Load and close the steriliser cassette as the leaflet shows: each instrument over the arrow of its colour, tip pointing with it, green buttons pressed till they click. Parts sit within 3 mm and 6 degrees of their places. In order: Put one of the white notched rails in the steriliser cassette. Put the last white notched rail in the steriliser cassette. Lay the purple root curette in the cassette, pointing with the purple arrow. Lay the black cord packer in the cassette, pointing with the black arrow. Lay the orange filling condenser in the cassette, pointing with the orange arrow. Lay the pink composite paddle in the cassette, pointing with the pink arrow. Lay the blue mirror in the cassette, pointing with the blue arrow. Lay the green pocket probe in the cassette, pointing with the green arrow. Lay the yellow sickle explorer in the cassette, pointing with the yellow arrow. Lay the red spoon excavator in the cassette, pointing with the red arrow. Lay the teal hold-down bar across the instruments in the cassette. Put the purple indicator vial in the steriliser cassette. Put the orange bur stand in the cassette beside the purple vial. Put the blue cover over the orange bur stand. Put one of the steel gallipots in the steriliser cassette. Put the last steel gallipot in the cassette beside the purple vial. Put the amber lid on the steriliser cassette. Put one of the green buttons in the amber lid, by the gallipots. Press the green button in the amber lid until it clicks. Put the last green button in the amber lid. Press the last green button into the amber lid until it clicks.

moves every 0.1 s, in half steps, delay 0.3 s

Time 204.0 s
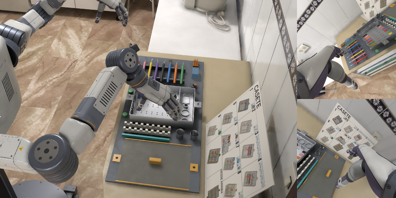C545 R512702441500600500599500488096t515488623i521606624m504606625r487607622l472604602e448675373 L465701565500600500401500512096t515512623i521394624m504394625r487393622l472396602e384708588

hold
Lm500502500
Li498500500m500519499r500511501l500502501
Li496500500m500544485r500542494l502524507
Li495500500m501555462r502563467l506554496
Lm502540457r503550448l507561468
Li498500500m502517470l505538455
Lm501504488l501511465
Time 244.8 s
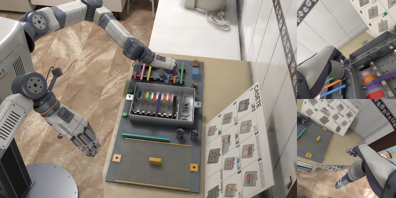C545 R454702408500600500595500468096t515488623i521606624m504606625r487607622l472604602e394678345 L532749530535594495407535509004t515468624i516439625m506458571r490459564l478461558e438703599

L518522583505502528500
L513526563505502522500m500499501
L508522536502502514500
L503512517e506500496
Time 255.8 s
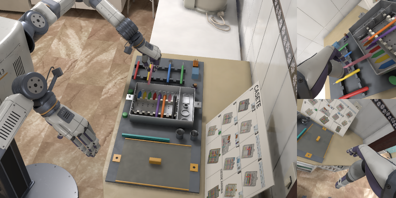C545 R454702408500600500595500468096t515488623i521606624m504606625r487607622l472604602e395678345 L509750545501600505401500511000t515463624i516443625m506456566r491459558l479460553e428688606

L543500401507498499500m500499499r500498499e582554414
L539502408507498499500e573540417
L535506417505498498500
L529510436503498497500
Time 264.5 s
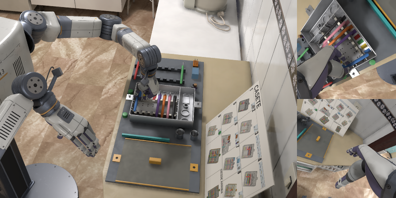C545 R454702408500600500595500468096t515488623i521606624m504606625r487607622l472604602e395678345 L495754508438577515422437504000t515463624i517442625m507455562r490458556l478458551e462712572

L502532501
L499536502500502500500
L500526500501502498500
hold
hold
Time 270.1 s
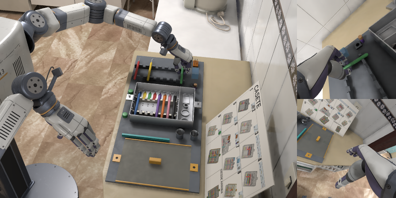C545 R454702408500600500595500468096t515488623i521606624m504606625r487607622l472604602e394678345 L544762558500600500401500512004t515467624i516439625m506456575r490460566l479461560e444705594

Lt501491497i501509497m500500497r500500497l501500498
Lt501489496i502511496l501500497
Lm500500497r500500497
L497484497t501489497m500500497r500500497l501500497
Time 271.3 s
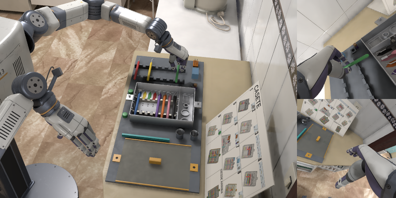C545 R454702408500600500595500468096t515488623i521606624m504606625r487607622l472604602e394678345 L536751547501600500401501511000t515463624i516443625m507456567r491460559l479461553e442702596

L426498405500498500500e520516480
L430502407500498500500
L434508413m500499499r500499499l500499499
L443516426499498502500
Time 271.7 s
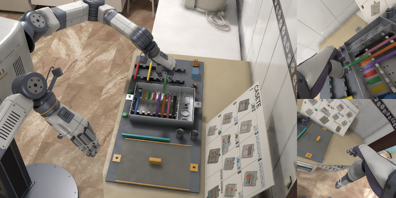C545 R454702408500600500595500468096t515488623i521606624m504606625r487607622l472604602e395678345 L521750529500600500400500509000t515463624i516443625m507456564r490459557l479460552e443704595

L457520444
L474516464
L488508483
hold
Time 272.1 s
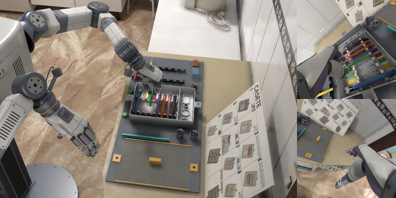C545 R454702408500600500595500468096t515488623i521606624m504606625r487607622l472604602e395678345 L508752511501600500400501508000t515463624i516443625m507455563r490458556l478458551e448710589

hold
hold
L501518503
L501534503497502501500
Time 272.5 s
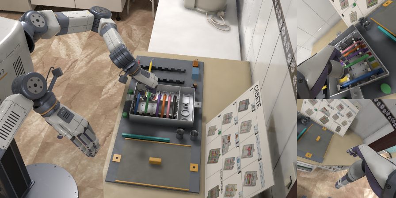C545 R454702408500600500595500468096t515488623i521606624m504606625r487607622l472604602e395678345 L505754507500600500400500508000t515463624i516443625m507455563r490458556l478458551e449713587

L501538503
L501526503
L498514499
hold
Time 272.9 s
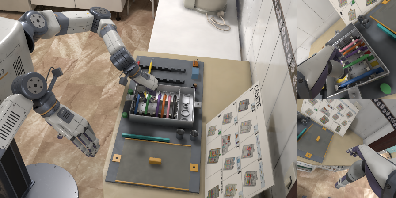C545 R454702408500600500595500468096t515488623i521606624m504606625r487607622l472604602e394678345 L505758507500600499400500508000t515463624i516443625m507455563r490458556l478458551e448713587

hold
L500500500
hold
Lt501495498i501505498r500499500
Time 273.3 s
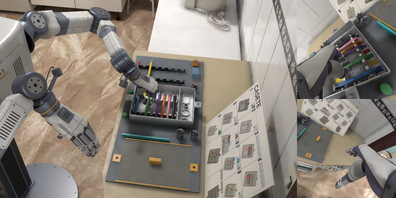C545 R454702408500600500595500468096t515488623i521606624m504606625r487607622l472604602e394678345 L505761507500600498400500509000t515463624i516443625m507455563r490458556l478458551e448714587

Lt500499500i500500501r500500499
Lt500502500i500498500r500501500
Lt500503500i500498500r500501500
hold
Lr500499500
Li499499500m500500502r500500503l500500502
Li499498500m500502507l500501503
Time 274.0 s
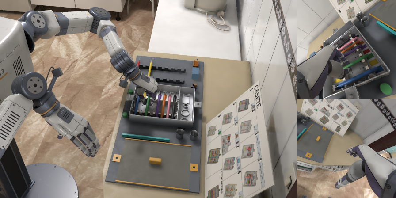C545 R454702408500600500595500468096t515488623i521606624m504606625r487607622l472604602e394678345 L505761507500600498400500509003t515465624i516441626m507455563r490459556l478458550e448714587

Lm500501504r500501507l501502506
Lt500501501m500501506l500501503
Lm499499504r500500503l501502503
L500496500r500500502l501501503
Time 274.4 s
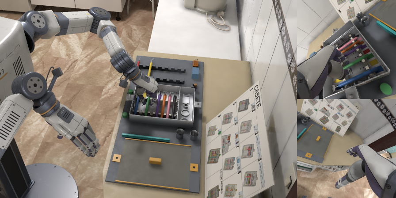C545 R454702408500600500595500468096t515488623i521606624m504606625r487607622l472604602e394678345 L505761507500600498400500509004t515467624i516439626m507456567r490459559l478459553e448714587

L499474506m500500502r500500502
L501450518m500500502l500500502
L503444547r500500502
L503458580502502501500m500500502l500500501
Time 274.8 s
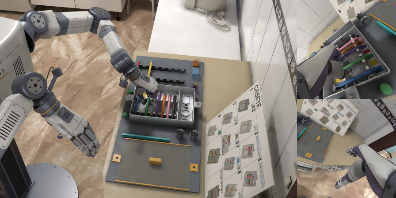C545 R454702408500600500595500468096t515488623i521606624m504606625r487607622l472604602e394678345 L505760507500600498400500509006t515468625i516438626m506455571r490459564l479461558e448714587

L504476603
L505490610500502500500m500501501
L504498612500502500500
L504498612
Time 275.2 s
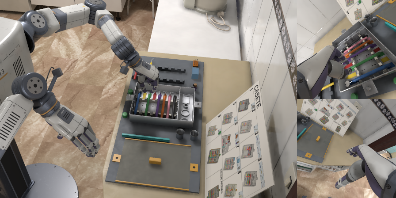C545 R454702408500600500595500468096t515488623i521606624m504606625r487607622l472604602e394678345 L505751518500600499400500509006t515468625i516438626m506456574r490459566l479461559e444706594

L505498610500502500500
L505498610501502498500
L503504605501502498500
L504512594502502501500e460454511
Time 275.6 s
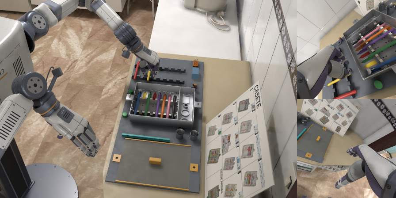C545 R454702408500600500595500468096t515488623i521606624m504606625r487607622l472604602e394678345 L506750540500600499401500511005t515468625i516438626m506457574r490459566l479461559e430690605

L503518571
L503518552
L501514527
hold
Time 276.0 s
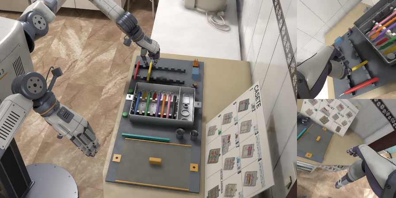C545 R454702408500600500595500468096t515488623i521606624m504606625r487607622l472604602e394678345 L507751560500600500401500512005t515468625i516438626m506457574r490459566l479461559e419676609

hold
L500500500
hold
L500512500
L500532500500502500500
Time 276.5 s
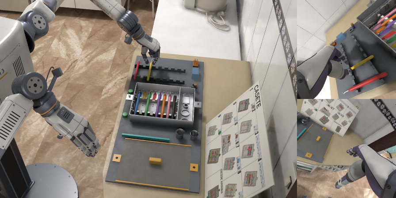C545 R454702408500600500595500468096t515488623i521606624m504606625r487607622l472604602e394678345 L507753565500600500401500512005t515468625i516439626m506457574r490459566l479461559e417674609

L499544497
L501540498
L500526500
hold
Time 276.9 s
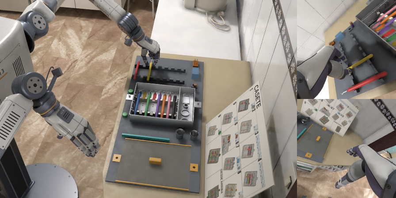C545 R454702408500600500595500468096t515488623i521606624m504606625r487607622l472604602e394678345 L507757565500600500401500513005t515468625i516439626m506457574r490459566l479461559e418675609

hold
hold
Lt500494500i500506500
hold
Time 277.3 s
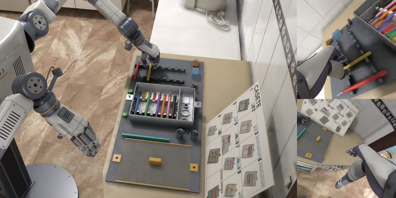C545 R454702408500600500595500468096t515488623i521606624m504606625r487607622l472604602e394678345 L507762565500600500401500513005t515468625i516439626m506457574r490459566l479461559e420678609

Lt500494500i501506500
Lt500497499i501504499
Lt500493497i501508497m500500499r500500499l500500499
Lt501488496i502512496m500500497r500500497l501500497
L501486498t501487495i502512495
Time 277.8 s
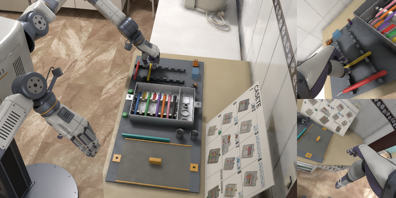C545 R454702408500600500595500468096t515488623i521606624m504606625r487607622l472604602e394678345 L507761565500600500401500513000t515464625i516442626m506457574r490459566l479461559e420677609

L501460494m500500497r500500497l501499497
L496442474503498499500m500500497r500500497l500500497
L491442443505498498500m500500497
L487460411507498499500m500500497r500500497l500500498
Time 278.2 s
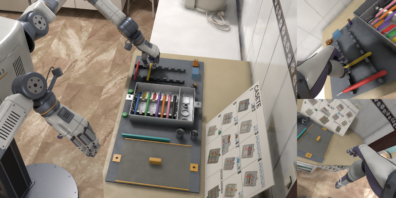C545 R454702408500600500595500468096t515488623i521606624m504606625r487607622l472604602e394678345 L507761565500600500401500513000t515463625i516443626m506457572r490459564l479461557e420677609

L488478396507498499500
L488492391509496500500m500500497r499500497l500499498
L487496393509496500500
L486498390507498499500t502488496m500500497r500499498
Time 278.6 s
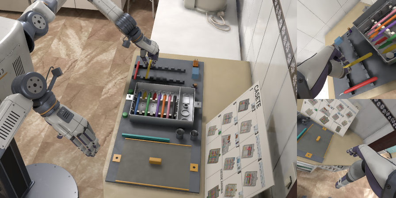C545 R454702408500600500595500468096t515488623i521606624m504606625r487607622l472604602e394678345 L506750555501600503401500512000t515463624i516443625m506456568r491459561l479461554e420678609

L485498392507498499500m500500497l500499499
L484500394507498499500
L487504402509498500500m500499498r500499499l500499499
L489510418506498501500e563560429
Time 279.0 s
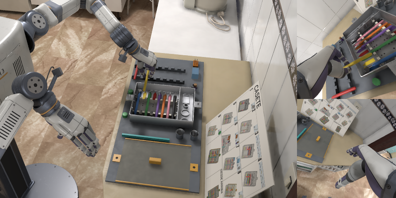C545 R454702408500600500595500468096t515488623i521606624m504606625r487607622l472604602e394678345 L503749534501600508400501510000t515463624i516443625m506456565r490459558l479460552e433694603

L491514437504498500500e548538443
L496510461r499499499l500499500e528524462
L497506481502500501500
hold
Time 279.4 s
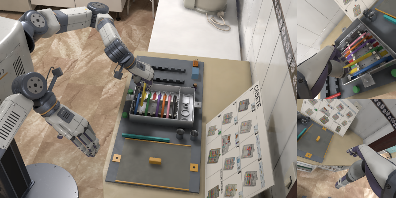C545 R454702408500600500595500468096t515488623i521606624m504606625r487607622l472604602e395678345 L500750514502599513400501508000t515463624i516443625m506455563r490458557l478459551e448710589

L499500502
hold
L500502500
L499518502
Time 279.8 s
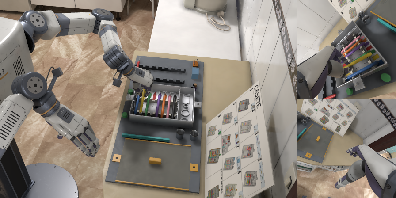C545 R454702408500600500595500468096t515488623i521606624m504606625r487607622l472604602e395678345 L500751509501599515400500508000t515463624i516443625m506455563r490457556l478458551e452714584

L499532502500502500500
L498534504
L499526502
L497516501
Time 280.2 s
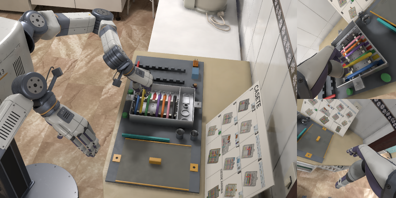C545 R454702408500600500595500468096t515488623i521606624m504606625r487607622l472604602e394678345 L500752509502599515400500508000t515463624i516443625m506455563r490457556l478458551e451714584

hold
L501500498
hold
hold
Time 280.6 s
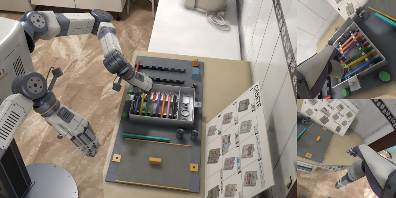C545 R454702408500600500595500468096t515488623i521606624m504606625r487607622l472604602e394678345 L499758510501599515400500509000t515463624i516443625m506455563r490457556l478458551e450715585

hold
Lt502491497i502509497
Lt500497499i500503499
Lt500501500i500499500
Lt500503500i499497500
Lt500503500i500497500
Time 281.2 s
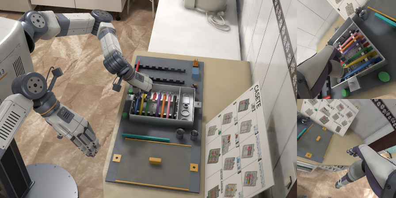C545 R454702408500600500595500468096t515488623i521606624m504606625r487607622l472604602e394678345 L500758509502599515400500509000t515463624i517443625m506455563r490457556l478458551e450715585

hold
Lm500500501r500500501
Lm500500502r500501501l500501501
hold
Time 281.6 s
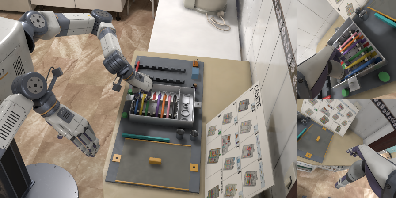C545 R454702408500600500595500468096t515488623i521606624m504606625r487607622l472604602e394678345 L500758509502599515400500509004t515466624i516440625m506455563r490457556l478458551e450715585

hold
L499476508
L496456523
L493454554496500500500m500501503r500500502l501500501
L488472585493502501500m500502504r500500504
L485486605493502501500m500500503r500501503l501502505
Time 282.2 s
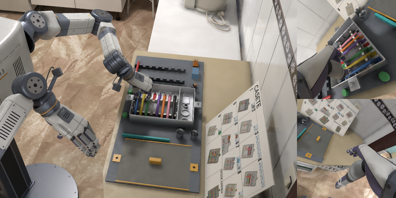C545 R454702408500600500595500468096t515488623i521606624m504606625r487607622l472604602e394678345 L499756510501599515400500509005t515467624i516439626m507455564r490458557l478459552e450715585

L486494608493502501500m500502504r501503504l500501504
L486498610491502500500t500501500m500501504r500502504l500500503
L486498608490502502500i499500500m500501504r500501503l500500503
L486498608490502502500l500500502
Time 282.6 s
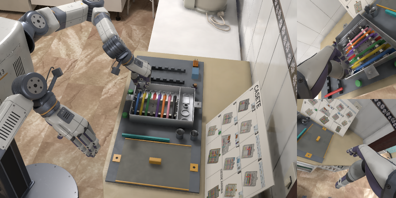C545 R454702408500600500595500468096t515488623i521606624m504606625r487607622l472604602e394678345 L498750524501599511400500509004t515467624i516439626m507457568r490459560l478460554e439702598

L488500609493502501500m500499502r500499502e416394515
L489506602493502501500l501500501
L491514588493502501500
L492518571494502499500m500499501
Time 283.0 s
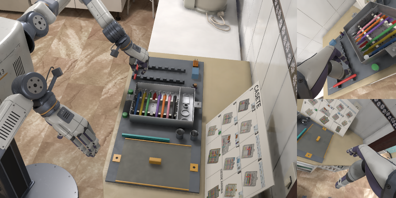C545 R454702408500600500595500468096t515488623i521606624m504606625r487607622l472604602e394678345 L495750546500600505401500511005t515468624i515439626m507458572r490461564l478460558e420677609

L495520550l500501501
L497512525
hold
L500500500
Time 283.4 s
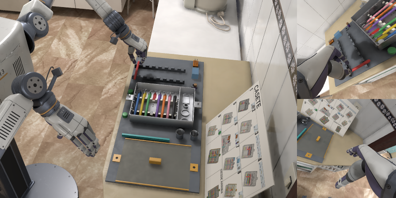C545 R454702408500600500595500468096t515488623i521606624m504606625r487607622l472604602e394679345 L493752564500600501401500512005t515468624i515439626m507457573r490460566l479460559e409663609

hold
hold
L499522497499500502500
L499540497
L501544498
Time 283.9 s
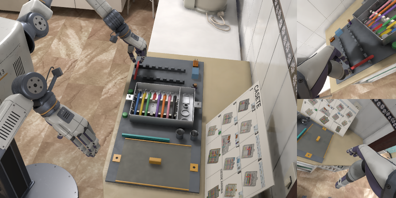C545 R454702408500600500595500468096t515488623i521606624m504606625r487607622l472604602e395679345 L492753567500600501401500512005t515468624i515439626m507456574r490460566l478461560e408662609

L502532501
L500518500
hold
hold
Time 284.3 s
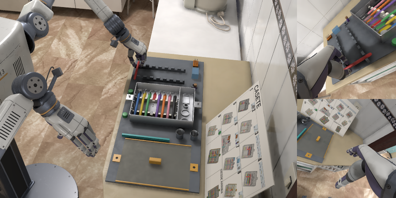C545 R454702408500600500595500468096t515488623i521606624m504606625r487607622l472604602e395679345 L492760567500600500401500513005t515468624i515439626m507456574r490460566l478461560e411666609

hold
Lt500495500i501506500
hold
Li501506500
Lt500499500i500503499
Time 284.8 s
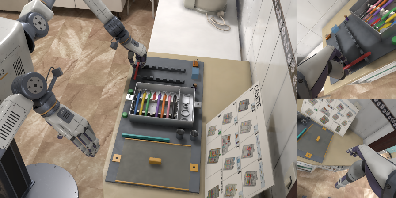C545 R454702408500600500595500468096t515488623i521606624m504606625r487607622l472604602e395679345 L492761567500600500401500513005t515468624i515439626m507456574r490460566l478461560e411667609

Lt500495498i501507497m500500499r500500499l500500499
Lt501490497i502511496m500500497r500500497l501500497
L500496500t501488496i502511496
L501472494t501488496i502511496m500500497r500500497l501499497
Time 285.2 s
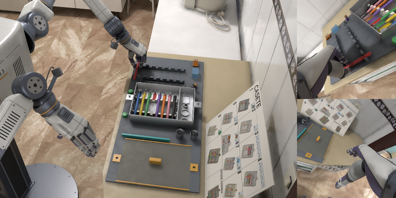C545 R454702408500600500595500468096t515488623i521606624m504606625r487607622l472604602e395679345 L492761567500600500401500513001t515466625i516443626m507456574r490460566l478461560e411667609

L505446485501500498500m500500497r500500497l501499497
L514438454503498499500i502512496m500500497
L523450420507498499500m500500497r500500497l500500498
L532472396507498499500
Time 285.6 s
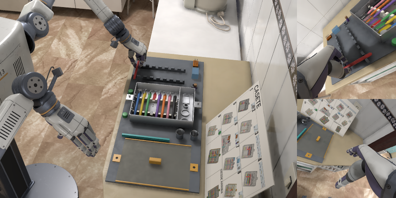C545 R454702408500600500595500468096t515488623i521606624m504606625r487607622l472604602e395679345 L492758566500600500401500512000t515464624i516444626m507456570r490460562l479461556e411666609

L537488389507498499500m500500497r500499497l500500498
L536496387507496499500
L534498386509496500500t502489497m500500497l500499498
L533498388509496500500e606624436
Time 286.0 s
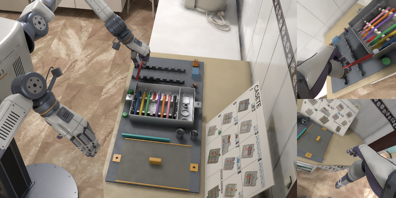C545 R454702408500600500595500468096t515488623i521606624m504606625r487607622l472604602e395679345 L497750551501600504401500511000t515464624i517444626m507456567r490460559l479460554e416672609

L533498388507498499500m500499498r499499499e604608415
L533500392507498499500
L528508403507498499500r500499499l500499499
L524512423507498499500
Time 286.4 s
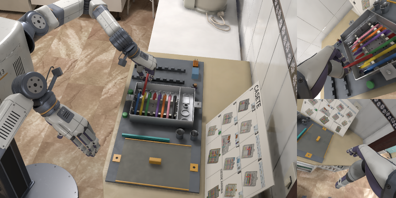C545 R454702408500600500595500468096t515488623i521606624m504606625r487607622l472604602e395678345 L504749528501600509400500509000t515464624i517444626m507456564r490459557l478459552e436698601

L516512446
L509508471r500499499
hold
L500500500
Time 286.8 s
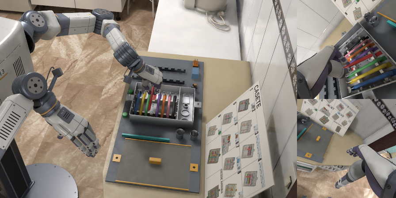C545 R454702408500600500595500468096t515488623i521606624m504606625r487607622l472604602e395678345 L510750510501599514400500507000t515464624i517444626m507455563r490458556l478458551e452713584

hold
hold
L500516500503496499500
L502532501503494499500
L502536501
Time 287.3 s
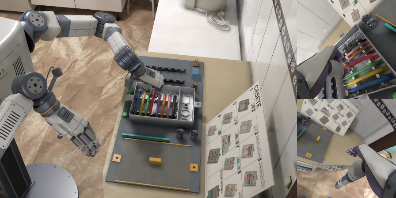C545 R454702408500600500595500468096t515488623i521606624m504606625r487607622l472604602e395678345 L510751508501599514400500507000t515464624i517444626m507455563r490457556l478458551e455715580

L500528500500498500500t503489496i501511496
L500514500
hold
hold
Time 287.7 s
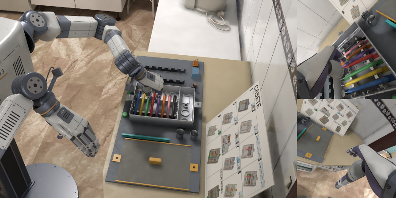C545 R454702408500600500595500468096t515488623i521606624m504606625r487607622l472604602e394678345 L511756508501599515400501505000t515464624i517444626m507455563r490457556l478458551e454717579

Lt502491497i501508497
Lt501497499i501503499
L500500500t500501500i500499500
Lt500503500i500497500
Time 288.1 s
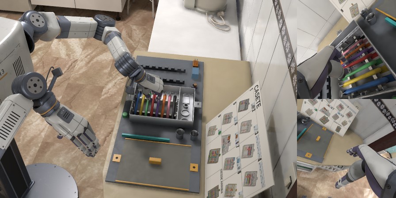C545 R454702408500600500595500468096t515488623i521606624m504606625r487607622l472604602e394678345 L511758508501599515400501504000t515464624i516444626m507455563r490457556l478458551e454718579

Lt500503500i499496500
hold
Lt501500500i499497500m500501503r500501502l500501502
Lt500499500m500502504r500501503l500501503
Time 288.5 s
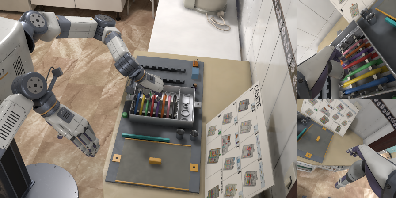C545 R454702408500600500595500468096t515488623i521606624m504606625r487607622l472604602e394678345 L511758508501599515400501504003t515467624i516442626m507455563r490457556l478458551e454718579

Lt500500501m499501507r500502507l501503504
Lm499500506r500501506l501501505
hold
Lm500500502r500500502l500500503
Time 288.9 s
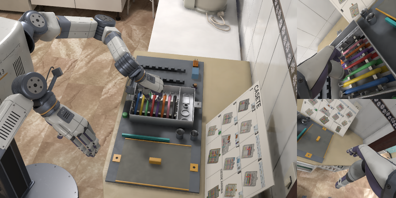C545 R454702408500600500595500468096t515488623i521606624m504606625r487607622l472604602e394678345 L511758508501599515400501504005t515467624i515439626m507457566r490458558l478459553e454718579

Lt500500499
Lm500500501
L501492498
L500476496
L500464496m500500501r500500501
